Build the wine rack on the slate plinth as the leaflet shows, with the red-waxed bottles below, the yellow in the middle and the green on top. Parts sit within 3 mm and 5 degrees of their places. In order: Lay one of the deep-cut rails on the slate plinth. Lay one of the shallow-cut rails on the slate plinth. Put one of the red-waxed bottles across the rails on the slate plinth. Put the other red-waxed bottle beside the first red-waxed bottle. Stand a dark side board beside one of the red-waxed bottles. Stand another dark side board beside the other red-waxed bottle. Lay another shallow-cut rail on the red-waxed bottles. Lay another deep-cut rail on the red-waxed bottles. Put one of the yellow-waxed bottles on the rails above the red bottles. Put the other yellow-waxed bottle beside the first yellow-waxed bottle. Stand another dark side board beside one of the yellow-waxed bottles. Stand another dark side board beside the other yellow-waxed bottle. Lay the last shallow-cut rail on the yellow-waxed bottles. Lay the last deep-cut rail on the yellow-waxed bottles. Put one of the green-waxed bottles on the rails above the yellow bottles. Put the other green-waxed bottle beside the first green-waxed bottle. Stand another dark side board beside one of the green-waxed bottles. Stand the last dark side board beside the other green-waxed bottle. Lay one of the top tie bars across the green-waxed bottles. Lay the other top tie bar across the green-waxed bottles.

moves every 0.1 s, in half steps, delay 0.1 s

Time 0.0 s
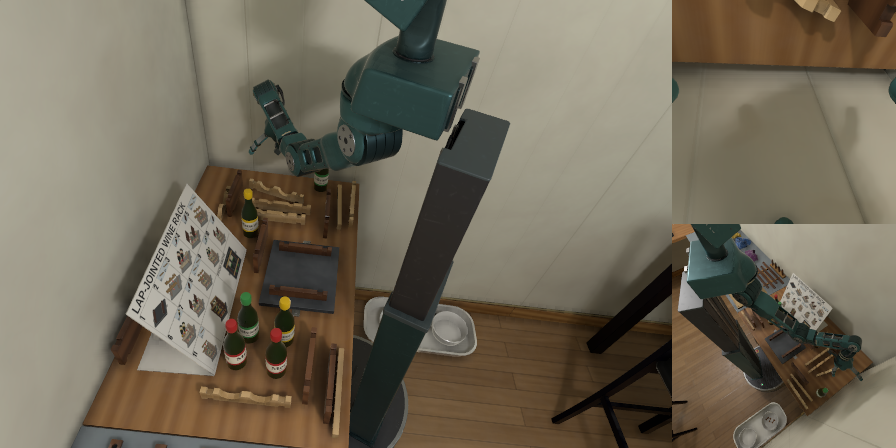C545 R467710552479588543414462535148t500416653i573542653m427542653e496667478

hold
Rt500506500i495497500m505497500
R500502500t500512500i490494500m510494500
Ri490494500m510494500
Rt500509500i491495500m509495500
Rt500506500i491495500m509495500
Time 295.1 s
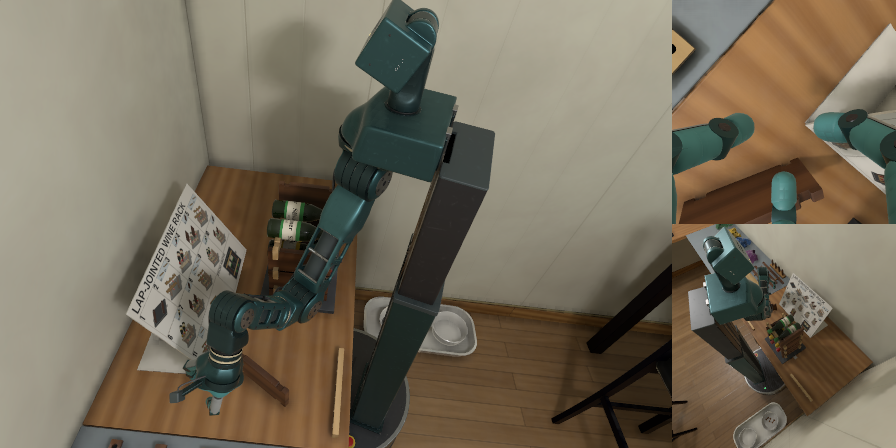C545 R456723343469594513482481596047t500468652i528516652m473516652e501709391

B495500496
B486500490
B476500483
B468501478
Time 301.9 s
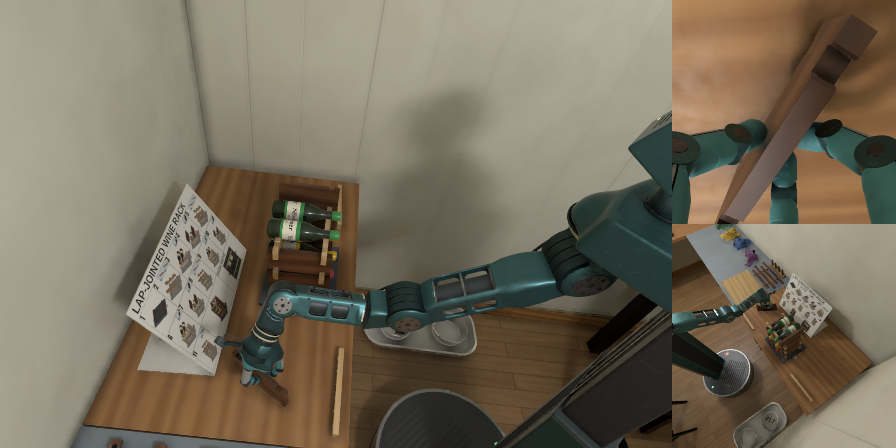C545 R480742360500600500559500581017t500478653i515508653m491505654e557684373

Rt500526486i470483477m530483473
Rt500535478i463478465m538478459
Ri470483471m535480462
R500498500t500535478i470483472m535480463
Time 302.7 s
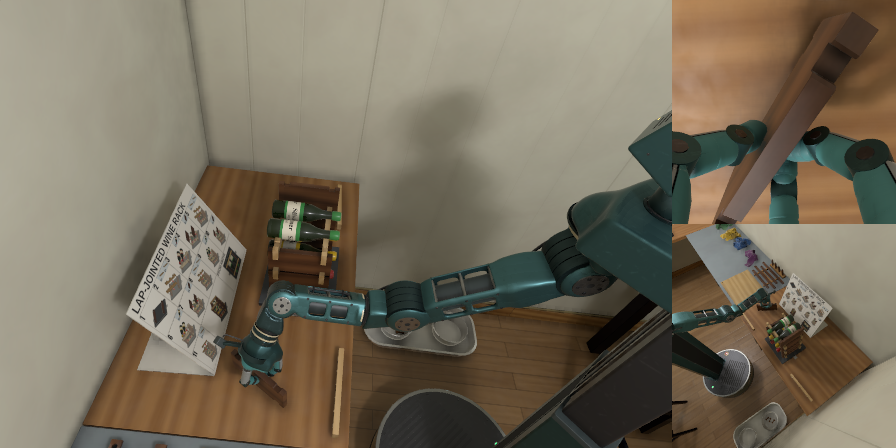C545 R480742360500600500559500581006t500479652i505503648m495503651e557683373

R502484501
R502470501
R500460500
R501458498
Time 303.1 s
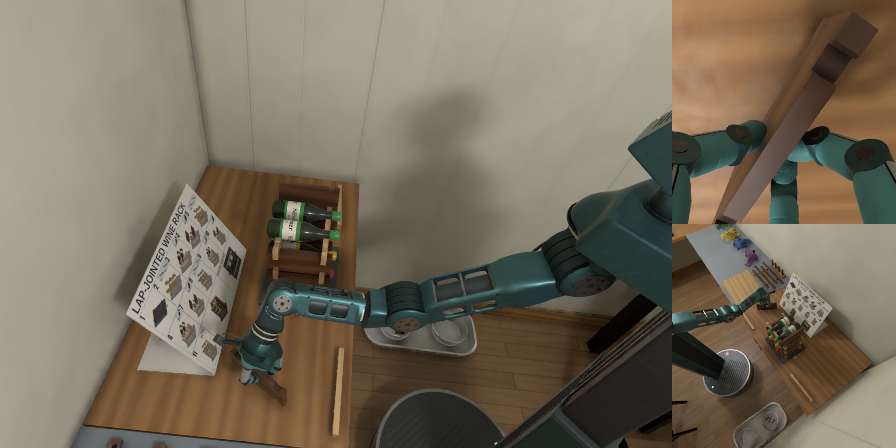C545 R480738360500600500559500581006t500479652i505503648m495503651e557683373

R500470500
R500488500
hold
hold
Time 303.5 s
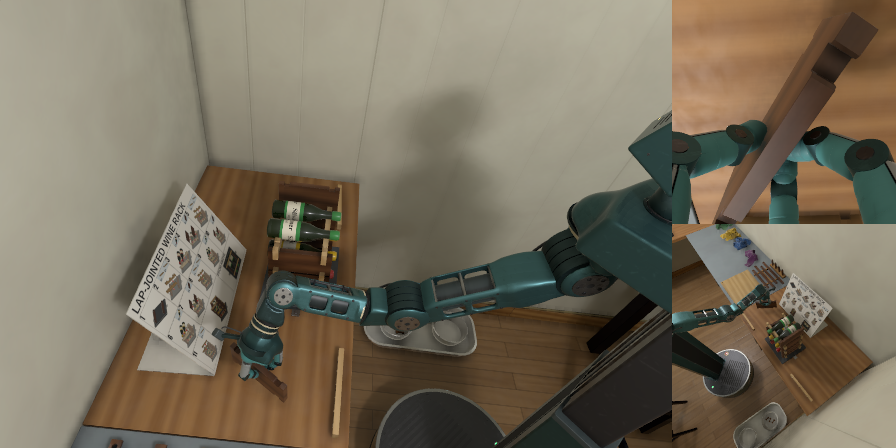C545 R480733360500600500559500581006t500479652i505503648m495503651e557683373

R500496500
R500484500e500486500
R500470500e500470500
R500456500e500458500
R502446501e500456500
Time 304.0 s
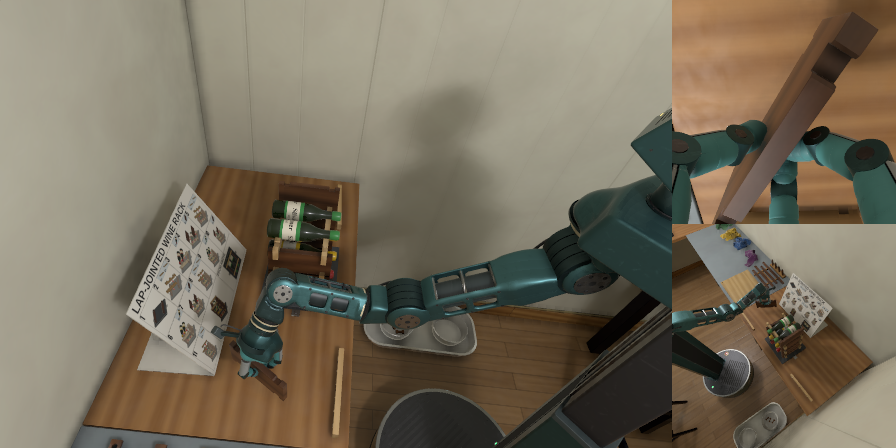C545 R480728360500600500559500581006t500479652i505503648m495503651e556677373

R502446501e500456500
R502452501e500456500
R500456500e500456500
R500458500e500458500
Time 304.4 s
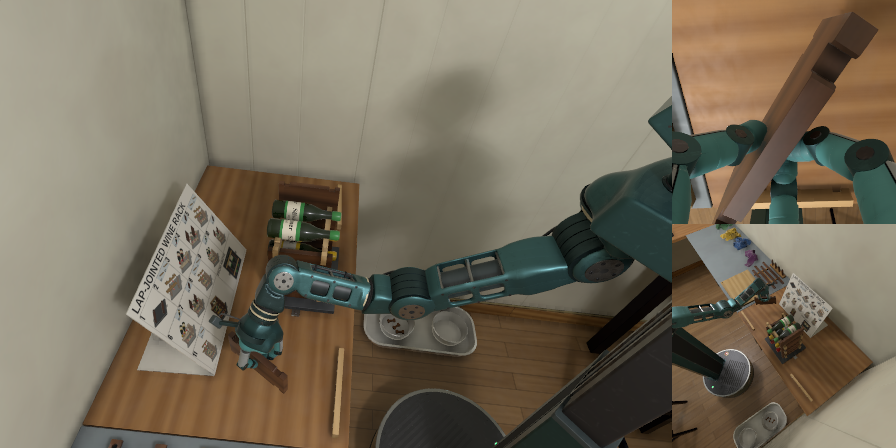C545 R480717360500600500559500581006t500479652i505503648m495503651e556668373

R500458500e500458500
R503458499e500458500
R500456500e500456500
R500458500e500458500
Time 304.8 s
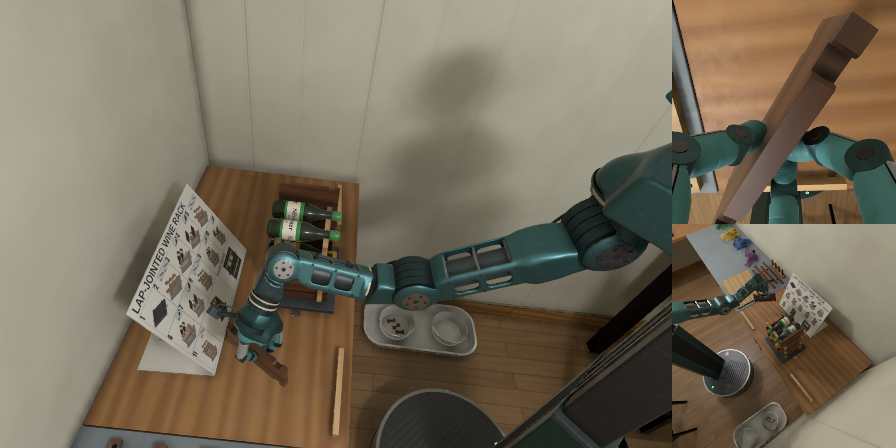C545 R480709360500600500559500581006t500479652i505503648m495503651e556659373

R500464500e500460500
R502480501e502468501
Re502486501
hold
